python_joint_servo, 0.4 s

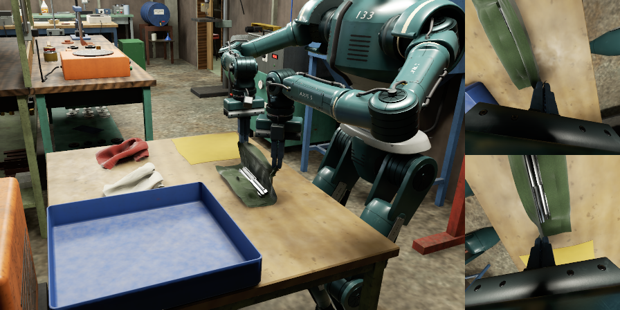R joints 63 37 -79 116 69 -94 -9, 369 -113 100, -2 0 -100, 100 -7 -2, 2. L joints 66 34 -83 115 70 -92 -46, 369 91 101, 0 -1 -100, -82 58 0, 2. Torso joints 434. Base. Camera 873 958 518, -37 -85 -37, -92 40 2
right.servo_j([1.100, 0.647, -1.380, 2.026, 1.209, -1.645, -0.165])
right.gripper.move(0.002)
left.servo_j([1.151, 0.586, -1.440, 2.007, 1.216, -1.614, -0.799])
left.gripper.move(0.002)
torso.move(0.434)
base.move(0.000, 0.000, 0.000)

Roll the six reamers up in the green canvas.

right.servo_j([1.090, 0.604, -1.353, 1.878, 1.188, -1.637, -0.033])
right.gripper.move(0.004)
left.servo_j([1.135, 0.548, -1.411, 1.862, 1.195, -1.609, -0.640])
left.gripper.move(0.003)
